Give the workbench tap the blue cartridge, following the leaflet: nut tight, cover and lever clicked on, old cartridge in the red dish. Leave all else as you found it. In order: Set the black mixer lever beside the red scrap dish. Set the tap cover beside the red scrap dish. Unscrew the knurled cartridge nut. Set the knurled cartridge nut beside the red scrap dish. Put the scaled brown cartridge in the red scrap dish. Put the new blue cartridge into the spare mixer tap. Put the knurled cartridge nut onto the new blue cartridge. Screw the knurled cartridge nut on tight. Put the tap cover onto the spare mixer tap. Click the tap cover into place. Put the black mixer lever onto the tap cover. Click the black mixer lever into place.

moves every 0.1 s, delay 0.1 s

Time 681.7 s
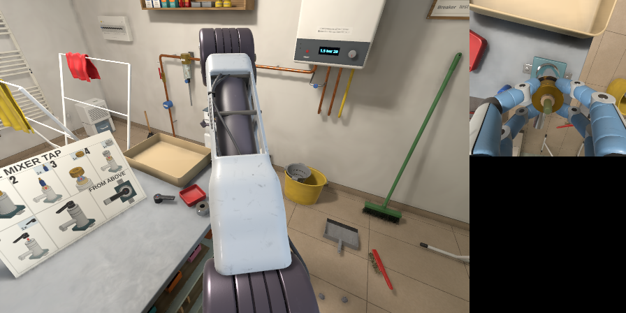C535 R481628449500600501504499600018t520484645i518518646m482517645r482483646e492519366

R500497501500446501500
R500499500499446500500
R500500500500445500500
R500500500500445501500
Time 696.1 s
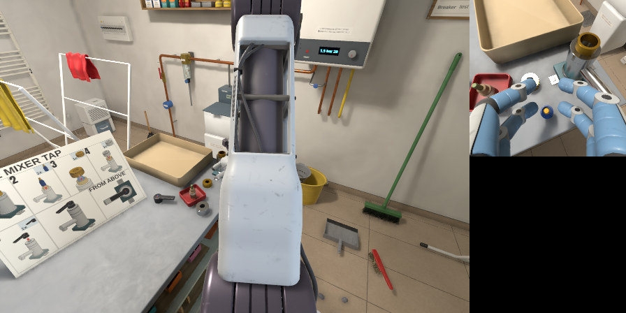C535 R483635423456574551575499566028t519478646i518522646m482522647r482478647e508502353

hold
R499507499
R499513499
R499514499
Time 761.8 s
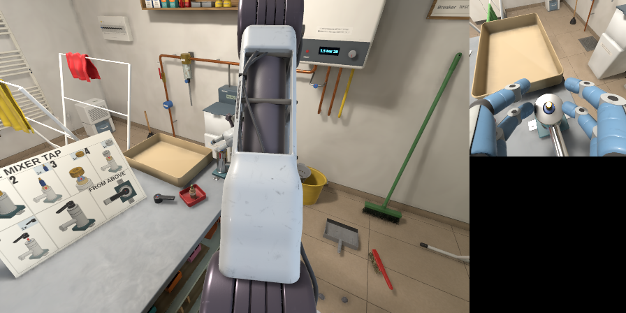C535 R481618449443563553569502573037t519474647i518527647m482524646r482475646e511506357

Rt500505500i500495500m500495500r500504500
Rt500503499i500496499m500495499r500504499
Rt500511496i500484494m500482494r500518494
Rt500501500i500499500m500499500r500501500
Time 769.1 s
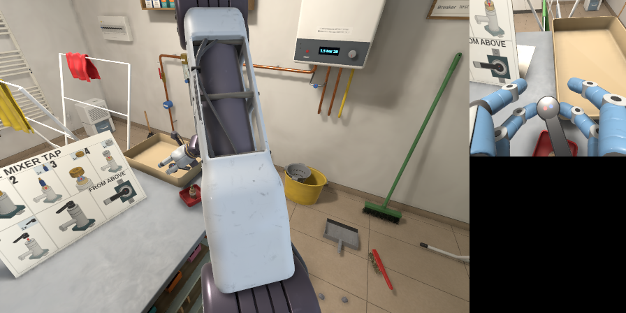C535 R438618419434564539550500586053t519465647i518535647m482521645r482480645e490496346

R542476532500510498500
R545484533500509498500
R546495534499509499500
R546503534499509499500
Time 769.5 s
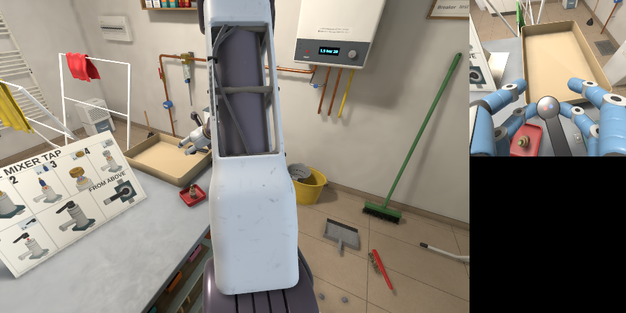C535 R457608433441566548562499578053t519466647i518535647m482521645r482480645e499494345

R544508533500507499500
R541510530501506499500
R531509523
R520505514500502500500
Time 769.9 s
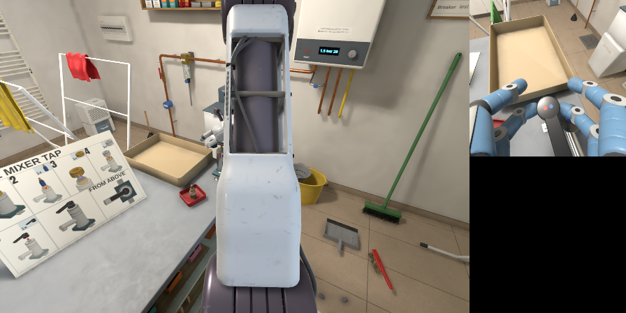C535 R473612446447566552569499572053t519466647i518535647m482521645r482480645e506499350

R510503507
R505501504500501500500
hold
hold
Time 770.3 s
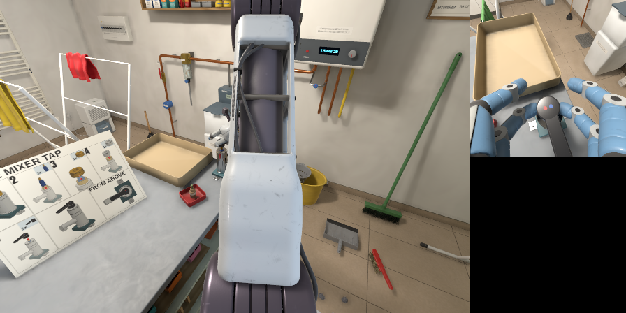C535 R480613450448566553571499571053t519466647i518535647m482521645r482480645e509502353

hold
R500501500
R500502500
R499503500
R499504500
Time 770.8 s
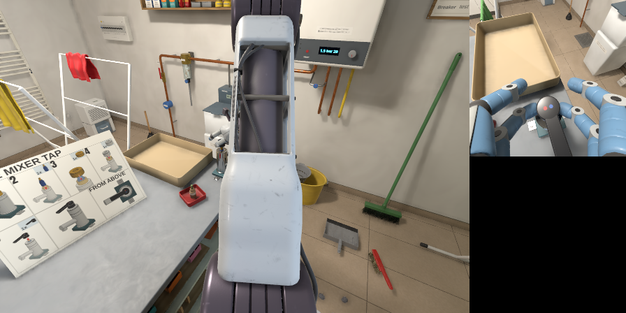C535 R479614450448566553571499571053t519466647i518535647m482521645r482480645e508502354

R500505500
R501505500
R500505500
R500505500
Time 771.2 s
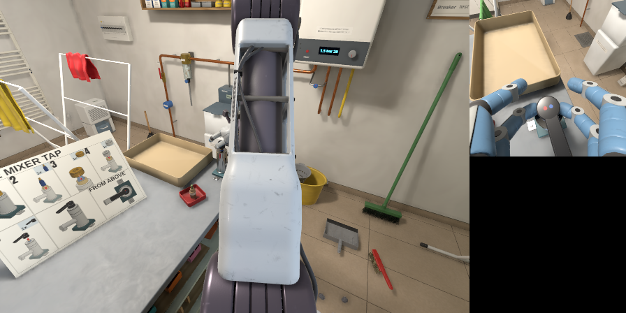C535 R479616450448566553571499571053t519466647i518535647m482521645r482480645e509504355

R500505500
R500505500
R500505500
R500505499
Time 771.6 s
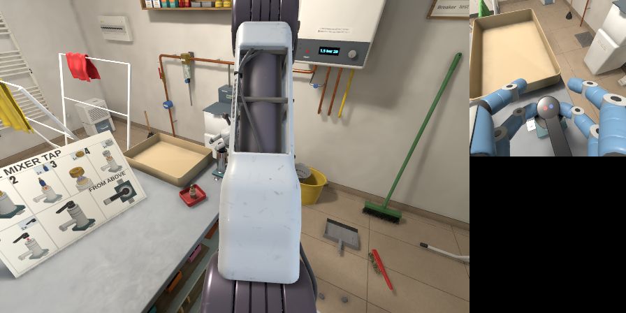C535 R479618450448566553571499571053t519466647i518535647m482521645r482480645e509505356

R500504499
hold
R500500500
hold
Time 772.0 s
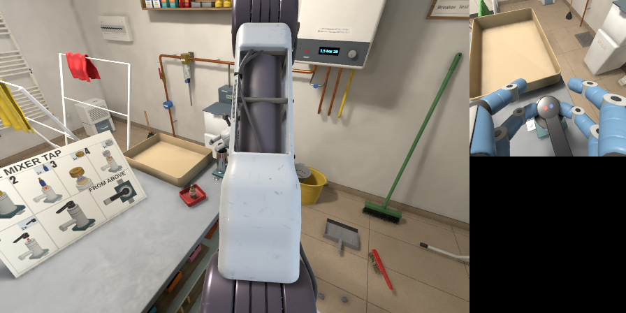C535 R479619450448566553571499571053t519466647i518535647m482521644r482481644e509505356

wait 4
Rm500511500r500488500
Rm500511499r500489499
hold
Rm500510500r500490500
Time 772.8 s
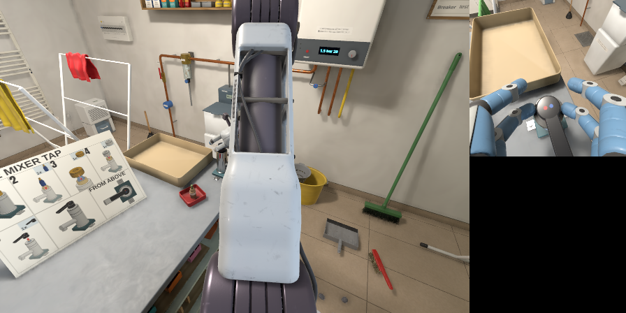C535 R479619450448566553571499571053t519466647i518535647m482530644r482471644e509505356

Rm500503502r500496502
Rm500500503r500499503
hold
Rr500502501
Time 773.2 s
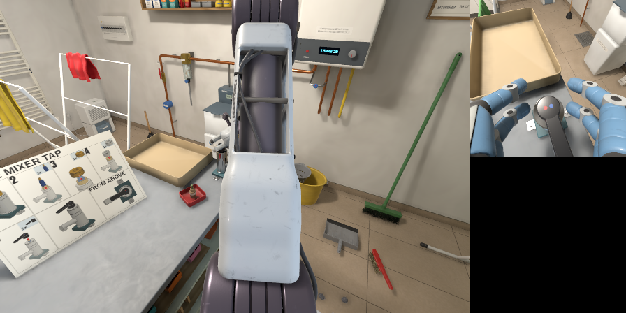C535 R479619450448566553571499571053t519466647i518535647m482533646r482468646e509505356

hold
Rm500499500
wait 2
R500494500t500504500i500496500m500497500r500503500
R500488500t500507500i500493500m500493500r500507500
R502484498t500510500i500490500m500490500r500510500
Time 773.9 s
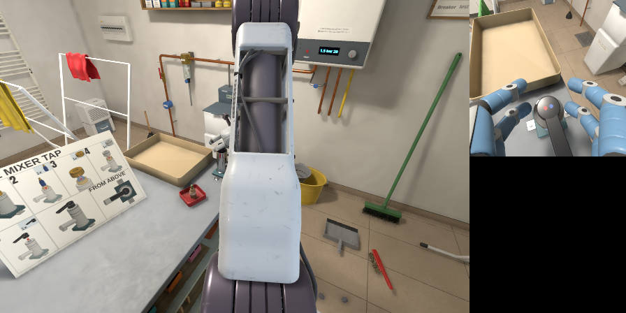C535 R479617450448566553571499571050t519467647i518533647m482530647r482470646e509503355

R503484496t500511500i500489500m500489500r500511500
R503488497t500511500i500488500m500489500r500512500
R501495499t500511500i500488500m500489500r500511500
R500498500t500506500i500494500m500495500r500505500
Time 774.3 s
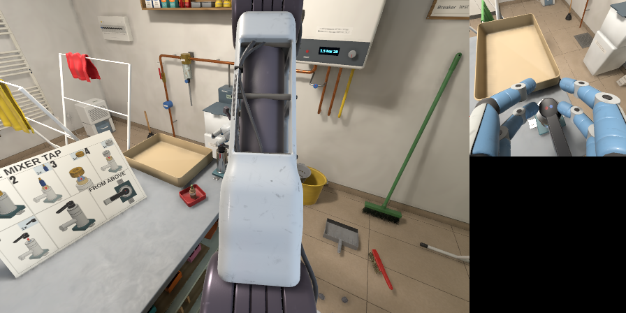C535 R480611449448566553571499570024t519481647i518520647m482518647r482482647e509500352

Rt500506500i500494500m500496500r500504500
Rt500503499i500495499m500496499r500504499
Rt500509496i500487495m500487495r500513495
Rt500501500i500499500m500499500r500501500
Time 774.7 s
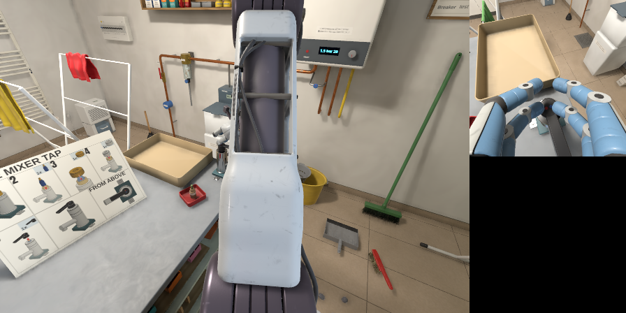C535 R480611449448566553571499571009t519488646i518513646m482512646r482489646e509500351

Ri500501501r500497501
R500501500
R500503500i500502501
R500504500
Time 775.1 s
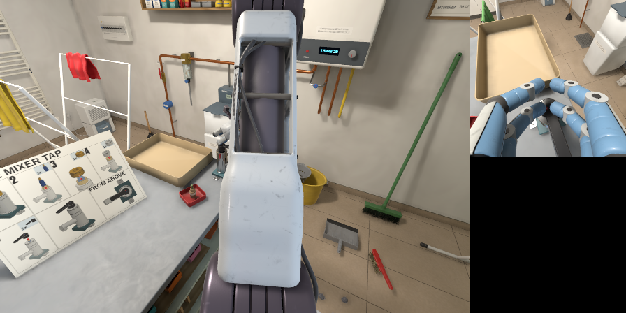C535 R480611449448566553571499571006t519489647i518511646m482511646r482489646e509501352

R500505500
R500506500
R500507500
R500509500500500499500
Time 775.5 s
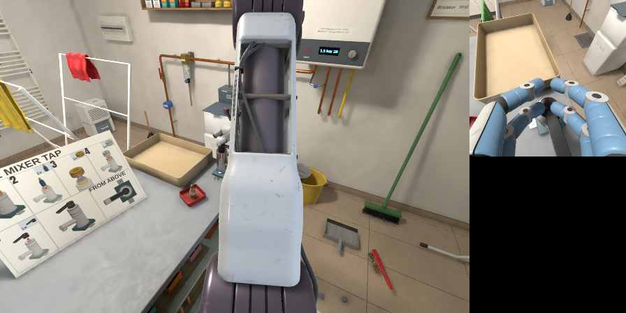C535 R480612449448566554571499571007t519489647i518512647m482511646r482488646e509501353

R500510500m500501501
Rr500501501
R500508499m500502501
R500502499
